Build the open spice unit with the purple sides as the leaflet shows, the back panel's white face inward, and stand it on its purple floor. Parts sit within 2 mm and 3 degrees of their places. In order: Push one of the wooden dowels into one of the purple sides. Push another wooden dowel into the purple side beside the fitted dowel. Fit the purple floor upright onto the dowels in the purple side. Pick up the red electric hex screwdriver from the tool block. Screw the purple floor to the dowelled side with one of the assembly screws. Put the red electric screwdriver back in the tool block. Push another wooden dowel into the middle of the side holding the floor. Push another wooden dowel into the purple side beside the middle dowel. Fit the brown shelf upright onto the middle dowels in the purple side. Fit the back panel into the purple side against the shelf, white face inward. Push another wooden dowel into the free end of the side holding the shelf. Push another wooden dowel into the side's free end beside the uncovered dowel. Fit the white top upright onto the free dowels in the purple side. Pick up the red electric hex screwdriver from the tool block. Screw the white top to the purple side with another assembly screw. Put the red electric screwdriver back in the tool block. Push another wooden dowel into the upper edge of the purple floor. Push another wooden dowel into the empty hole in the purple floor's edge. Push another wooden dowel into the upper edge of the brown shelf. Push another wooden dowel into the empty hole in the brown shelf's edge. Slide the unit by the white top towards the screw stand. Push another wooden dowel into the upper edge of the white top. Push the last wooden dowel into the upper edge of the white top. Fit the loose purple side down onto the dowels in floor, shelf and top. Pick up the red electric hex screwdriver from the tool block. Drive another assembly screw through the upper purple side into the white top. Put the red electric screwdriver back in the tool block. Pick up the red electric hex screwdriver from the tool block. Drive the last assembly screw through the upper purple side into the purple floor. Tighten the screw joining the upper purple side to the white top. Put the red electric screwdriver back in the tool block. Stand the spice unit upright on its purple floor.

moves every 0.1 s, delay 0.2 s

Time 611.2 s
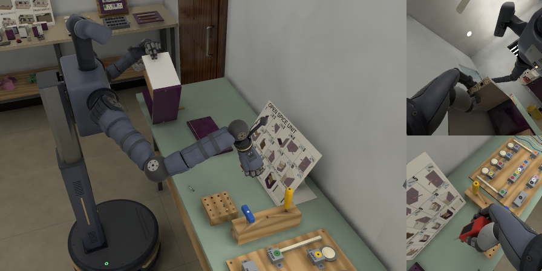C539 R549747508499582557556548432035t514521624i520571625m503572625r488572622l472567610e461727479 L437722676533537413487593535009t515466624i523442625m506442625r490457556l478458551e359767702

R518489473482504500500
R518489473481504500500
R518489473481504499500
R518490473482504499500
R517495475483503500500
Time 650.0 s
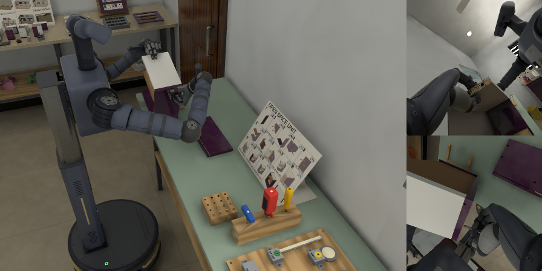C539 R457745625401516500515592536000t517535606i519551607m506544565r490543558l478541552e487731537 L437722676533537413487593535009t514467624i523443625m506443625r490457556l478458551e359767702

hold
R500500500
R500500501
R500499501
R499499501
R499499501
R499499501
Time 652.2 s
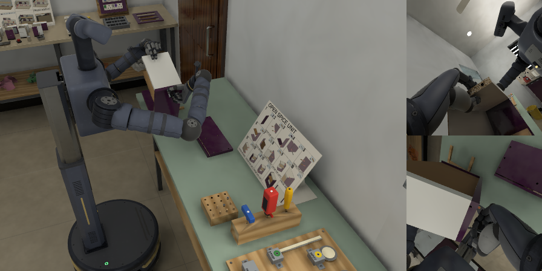C539 R456744627401516500515592536000t517535606i519551607m506544565r490543558l478541552e487730540 L437722676533537413487593535009t514467624i523443625m506443625r490457556l478458551e359767702

R499499502
R499499501
R499499501
R499499501
hold
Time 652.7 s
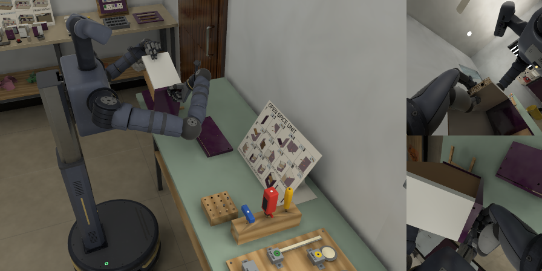C539 R456744629401516500515592536000t517535606i519551607m506544565r490543558l478541552e487730541 L437722676533537413487593535009t514467624i523443625m506443625r490457556l478458551e359767702

hold
hold
Rt501502500i501498499
Rt499500500i500499500
Rt500498500i500501500
Rt500497500i499503500
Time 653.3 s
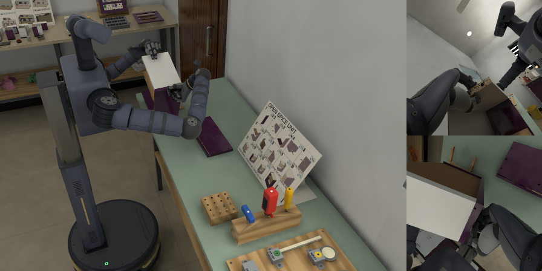C539 R455744629401516500515592536000t517535606i519551607m506544565r490543558l478541552e487730542 L437722676533537413487593535009t514467624i523443625m506443625r490457556l478458551e359767702

Rt500496500i499504499
Rt500492500i498512500m500500502r500500502l500500502
Rt500495500i498511500m500501504
Rt501498500m500500504r500497504l501499505
Rm500500506r500498504l500499503
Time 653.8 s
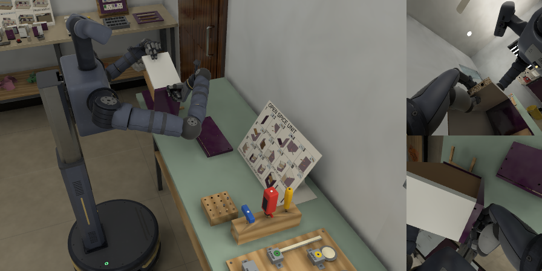C539 R455743629401516500515592536005t517530606i519557607m506544565r490543558l478541552e487730542 L437722676533537413487593535009t514467624i523443625m506443625r490457556l478458551e359767702

Ri500501500m500499505r500500503l500500503
R501500500m500499505r500501503l500500502
R505499499m500500502r500500502
R508498499m500500501r500500502
R509498499r500499501l501500501
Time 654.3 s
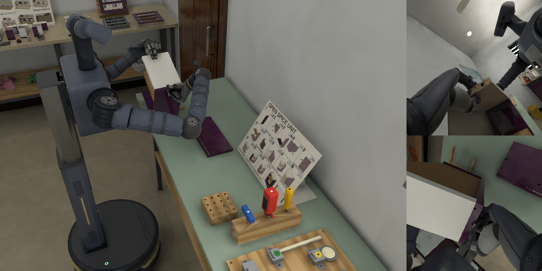C539 R456744629401516500515592536011t518528606i517565608m506544573r490541563l478540557e487730542 L437722676533537413487593535009t514467624i523443625m506443625r490457556l478458551e359767702

R510499498r500499501
R512499498
R514498498r500500501l500499501
R515498498e502492501 Li495527485m498522487
R511498498e502493502
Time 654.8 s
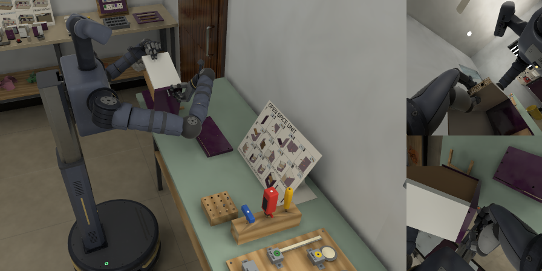C539 R461743629401516500515592536011t518528606i518565608m506543574r490540566l479540559e487729542 L437722676533537413487593535009t514467624i523443625m506443625r490457556l478458551e359767702

R505499499
R501500499
hold
hold
hold
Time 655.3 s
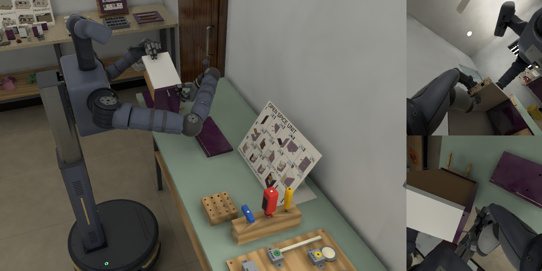C539 R466742628401516500515592536011t518528606i518565608m506543574r490540566l478539560e488727543 L437722676533537413487593535009t515467624i524443625m507443625r490457556l478458551e359767702

R509500486t499492501i499509500
R519500472t497485505i497517506
R524500464t496481512i498516511
R525499461499501499500t498486511
R525496458497504496500t498492507i500506506
R523493455494506493500t498498502
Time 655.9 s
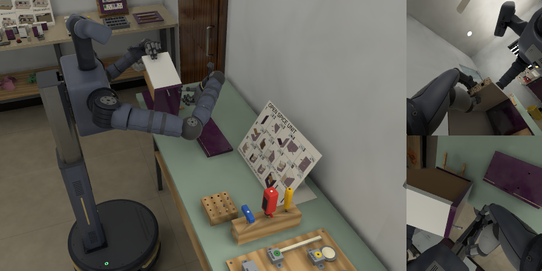C539 R473743619401516500515592536032t515515612i515580614m506544574r490540566l478539560e488727536 L437722676533537413487593535009t515467624i524443625m507443625r490457556l478458551e359767702

R520490454492509491500t499500501
R519488454491511490500t502500500e493479460
R518486454490511489500
R517486455490511489500
R517487456490511489500e488479468
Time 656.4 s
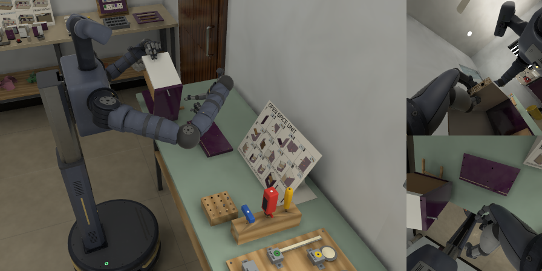C539 R485739596405529511531592522042t514507619i515586620m506544574r490540566l478539560e485720516 L437722676533537413487593535009t515467624i524443625m507443625r490457556l478458551e359767702

R517487455490512489500e486476468
R517487455490512489500e485481471
R516487455490511489500e484482474
R516487456490511489500e484480477
R517487456490511489500
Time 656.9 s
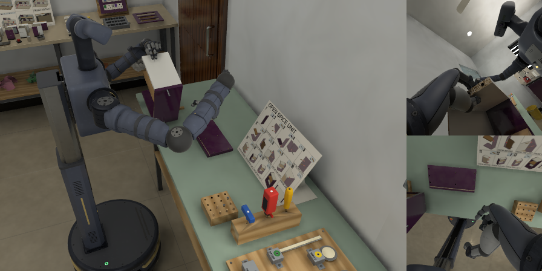C539 R496733572418551524552585496043t516507619i515587620m506544574r490540566l478539560e478709498 L437722676533537413487593535009t515467624i524443625m507443625r490457556l478458551e359766702

R518488456490512489500e484487481
R519489456490512489500e485487483
R520491455490511489500e487491486
R523493455490511489500
R526495456490512489500 Lt506454472
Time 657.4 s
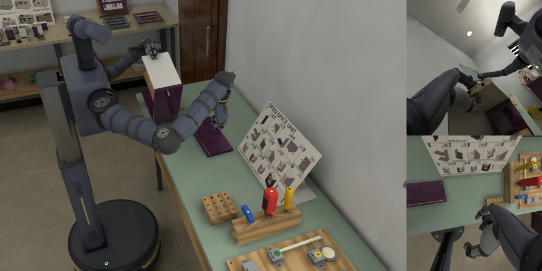C539 R506727549436572528564570469043t516507619i515586620m506544574r490540566l478539560e470701486 L437722676533537413487593535009t515467624i524443625m507443625r490457556l478458551e359767702

R528497457489512489500
R531501458490511490500
R533503459491510490500
R535505461491510490500
R536507462491510490500
